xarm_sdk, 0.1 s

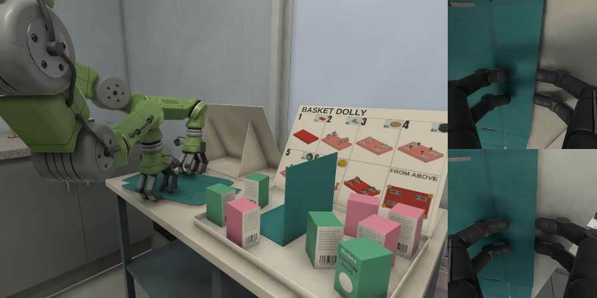R 408 88 0, 13 4 -99, -94 -31 -14, 30, tips 18 -23 130, 18 23 130, -18 23 130, -18 -23 131. L 590 175 1, -13 -4 -99, 94 31 -13, 30, tips 19 23 131, 18 -23 130, -18 -23 130, -18 23 130. Base. Camera 51 -587 320, 66 72 -23, 73 -68 -1
right.set_servo_cartesian([407.7, 87.6, 0.2, -172.0, 0.0, -72.0])
right.set_gripper_position(202)
right.move_thumb(18.4, -22.6, 130.2)
right.move_index(18.4, 23.3, 130.1)
right.move_middle(-18.4, 23.3, 130.2)
right.move_ring(-18.4, -22.9, 130.7)
left.set_servo_cartesian([590.3, 175.0, 0.5, -172.3, -0.1, 108.5])
left.set_gripper_position(203)
left.move_thumb(18.6, 22.9, 130.5)
left.move_index(18.4, -23.1, 130.4)
left.move_middle(-18.4, -22.8, 130.2)
left.move_ring(-18.4, 22.9, 130.5)
base.move(0.0, 0.0, 0.0)

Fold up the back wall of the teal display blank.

right.set_servo_cartesian([414.1, 90.0, 0.6, -172.3, -0.2, -71.9])
right.set_gripper_position(210)
right.move_thumb(18.4, -22.5, 130.2)
right.move_index(18.4, 24.5, 131.0)
right.move_middle(-18.4, 23.9, 130.9)
right.move_ring(-18.4, -22.6, 130.9)
left.set_servo_cartesian([582.0, 172.9, 0.1, -172.3, 0.0, 108.5])
left.set_gripper_position(206)
left.move_thumb(18.6, 23.7, 131.3)
left.move_index(18.4, -23.5, 130.4)
left.move_middle(-18.4, -22.9, 130.1)
left.move_ring(-18.4, 23.2, 130.9)
base.move(0.1, -0.2, 0.0)
